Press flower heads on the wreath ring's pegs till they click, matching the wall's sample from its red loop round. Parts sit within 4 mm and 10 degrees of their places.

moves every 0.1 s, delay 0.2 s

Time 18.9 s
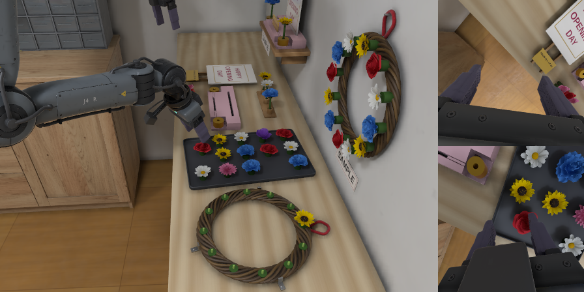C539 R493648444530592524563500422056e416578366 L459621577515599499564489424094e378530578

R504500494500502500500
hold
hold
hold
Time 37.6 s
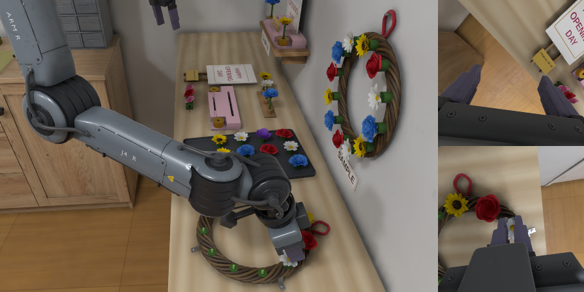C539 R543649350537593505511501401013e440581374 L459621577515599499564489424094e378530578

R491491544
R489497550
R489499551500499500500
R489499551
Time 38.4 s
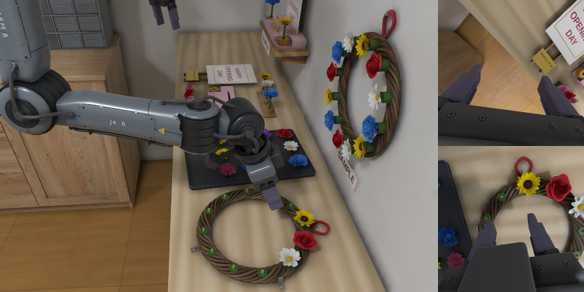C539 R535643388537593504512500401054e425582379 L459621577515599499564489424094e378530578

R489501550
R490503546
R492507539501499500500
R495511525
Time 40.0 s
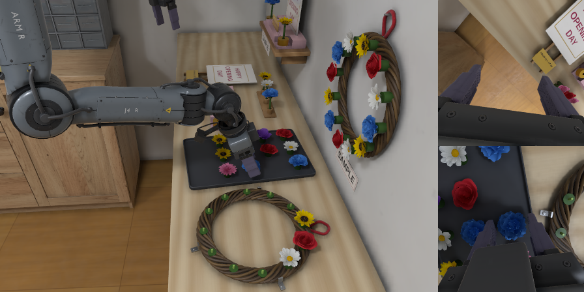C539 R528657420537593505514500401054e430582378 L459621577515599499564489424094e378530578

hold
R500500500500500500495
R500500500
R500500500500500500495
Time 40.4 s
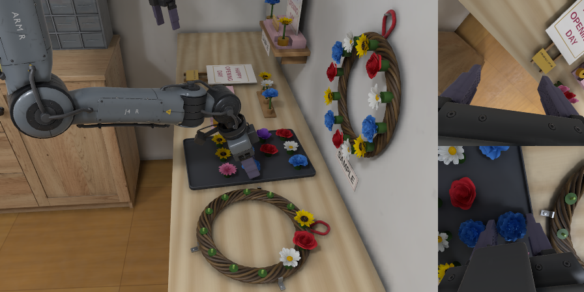C539 R528657420537593505514500401044e430582378 L459621577515599499564489424094e378530578

hold
hold
R500500500500500500495
hold
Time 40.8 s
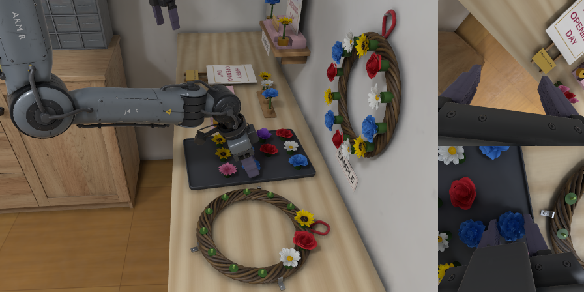C539 R528657420537593505514500401041e430582378 L459621577515599499564489424094e378530578

R500498500500500500496
R500487499
R500474496500501500496
R500466486500502500505
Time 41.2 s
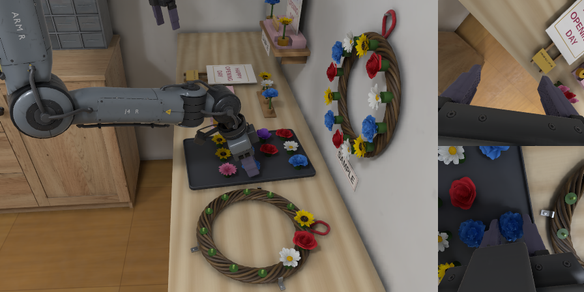C539 R528656420537593505514500401036e429582377 L459621577515599499564489424094e378530578

R500464473
R501474460500501500505
R501488451500502500500
R500497447500502500505
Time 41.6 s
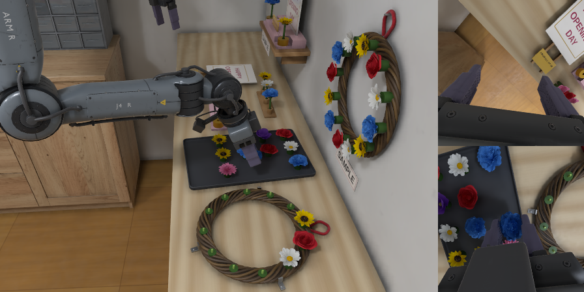C539 R528641412538592505512500401033e423581375 L459621577515599499564489424094e378530578

R500500446
R500500446499501500506
R501500446499502500500
R500500446
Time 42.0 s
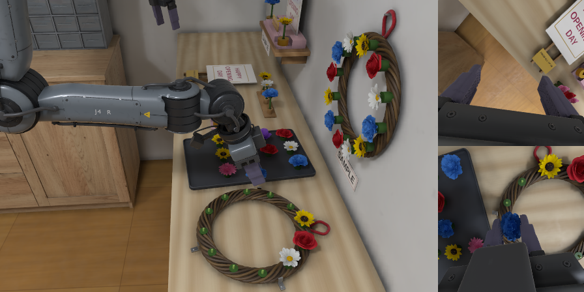C539 R528640388538593504510501400029e418581382 L459621577515599499564489424094e378530578

R500500446500502500500
R500501446500502500500
R500503447500502500500
R500509454
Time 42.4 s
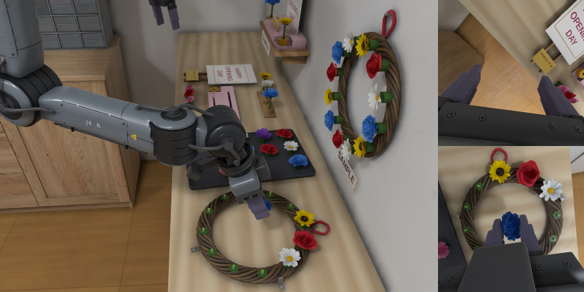C539 R528640364538593503507500400028e424582386 L459621577515599499564489424094e378530578

R500515464499502500500
R500517478
R499516492
R500510499
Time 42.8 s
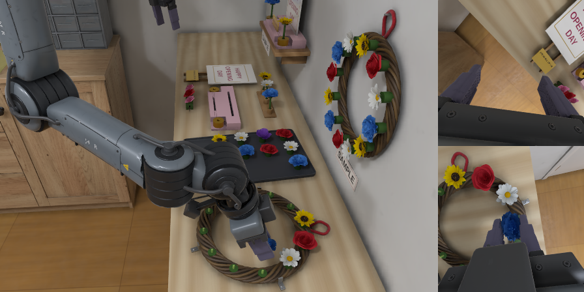C539 R528645346538592502504500400028e429582380 L459621577515599499564489424094e378530578

R500503500
hold
hold
R500505501
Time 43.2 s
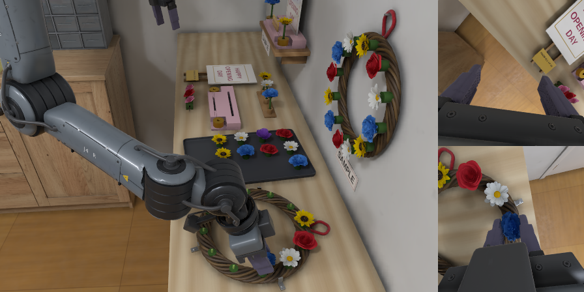C539 R528648345538592501504500400028e428582379 L459621577515599499564489424094e378530578

R500510500
R500509500
R500506500
hold
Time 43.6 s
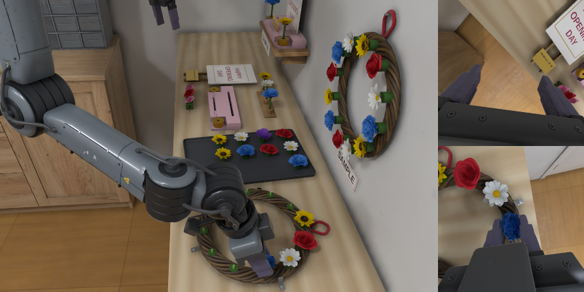C539 R528651345538592501504500400028e428582378 L459621577515599499564489424094e378530578

hold
R500500500500500500524
hold
hold
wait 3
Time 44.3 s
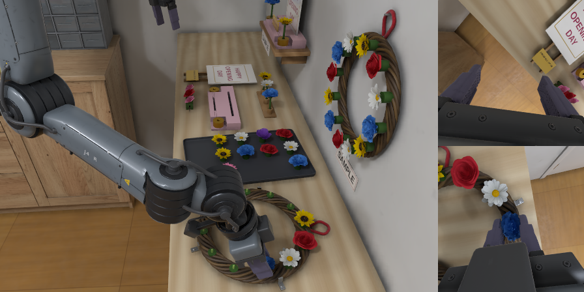C539 R528652345538592501504500400033e428582378 L459621577515599499564489424094e378530578

R501498500
R504486500
R507475501500500500460
R505481501
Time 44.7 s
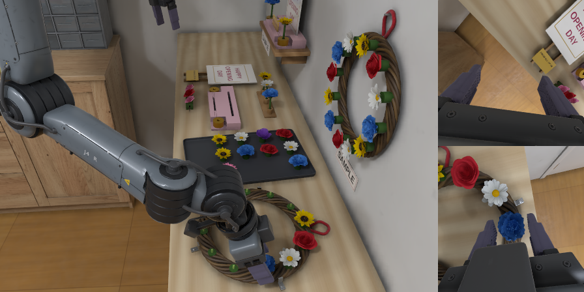C539 R528651345538592501504500400052e429582378 L459621577515599499564489424094e378530578

R502492501
R499498500
hold
hold
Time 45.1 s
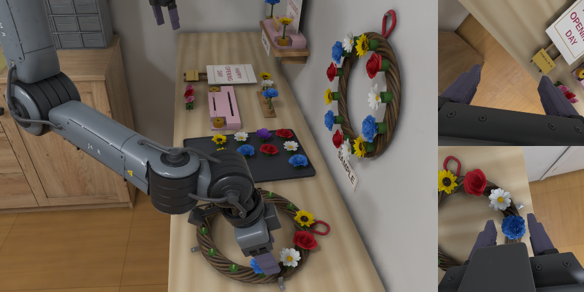C539 R530644345538592501504500400052e430582380 L459621577515599499564489424094e378530578

hold
hold
hold
hold
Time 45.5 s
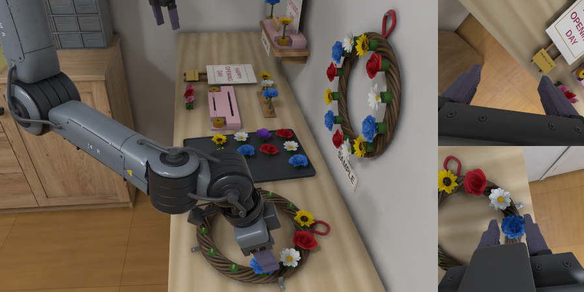C539 R530644345538592501504500400027e430582380 L459621577515599499564489424094e378530578

hold
R500504499
R500508499
R499509500
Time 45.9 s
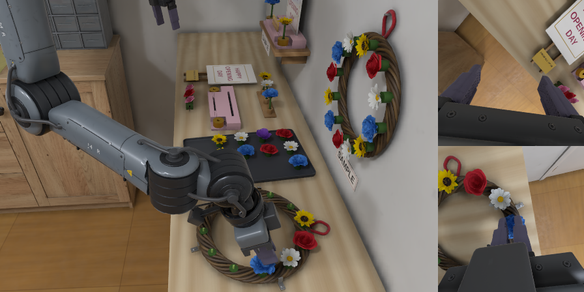C539 R530645345538592501504500400012e430582379 L459621577515599499564489424094e378530578

R499508501
R498509503
R498509503
hold
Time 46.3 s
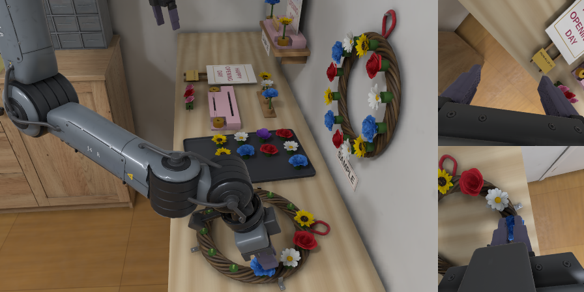C539 R530647344538592501504499400013e430582378 L459621577515599499564489424094e378530578

hold
R496495509
R494487518501499501540
R494485532501498500540
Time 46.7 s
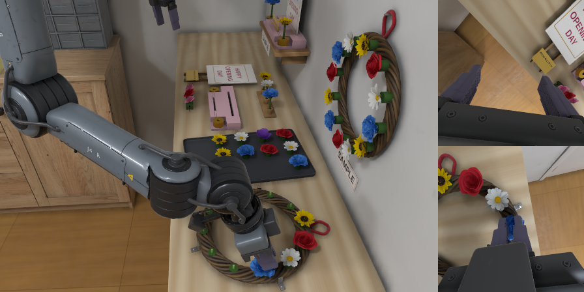C539 R529646346538593501504499400012e429582379 L459621577515599499564489424094e378530578

R492490544500498500540
R489496550500498500540
R488499551500498500540
R489500551500498500528
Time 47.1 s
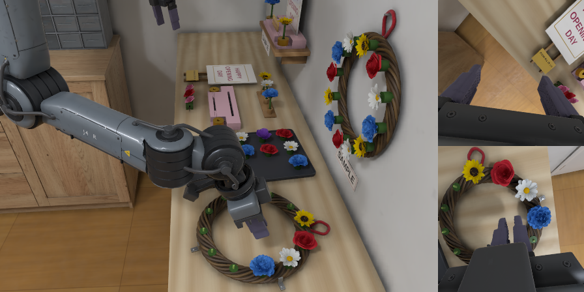C539 R526642364538593503507500400026e421581386 L459621577515599499564489424094e378530578

R489500551500498500500
R489500551500498500500
R490500551501498500500
R490500551501497500500
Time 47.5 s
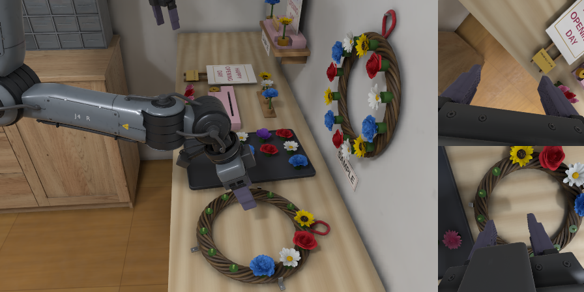C539 R521642387537593503510499401052e411579382 L459621577515599499564489424094e378530578

R489500552
R488500552500498500500
R489500551500498500500
R489500551500498501500
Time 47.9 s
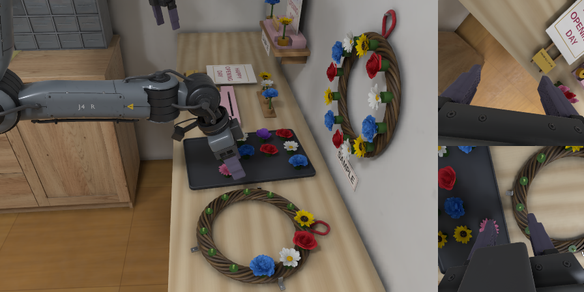C539 R516642410537593505514500401054e412578373 L459621577515599499564489424094e378530578

R489501552500497501500
R489501552
R488502550500498500500
R489505545500497500500
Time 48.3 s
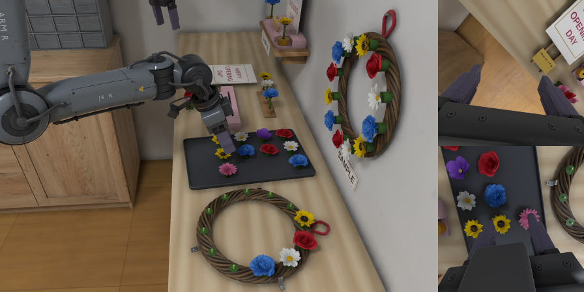C539 R511642432537593506517500401054e425580371 L459621577515599499564489424094e378530578

R492510538
R495514524501498501500
R497514510
R498508502
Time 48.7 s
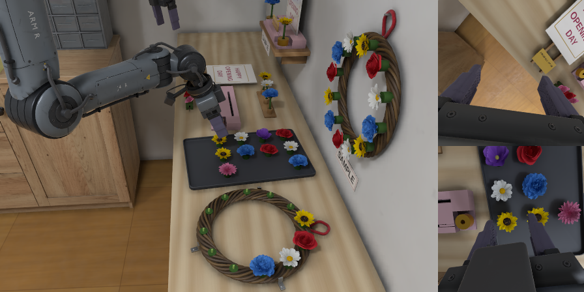C539 R508646449536593507520500402054e432582378 L459621577515599499564489424094e378530578

hold
R501500500
hold
R500502500
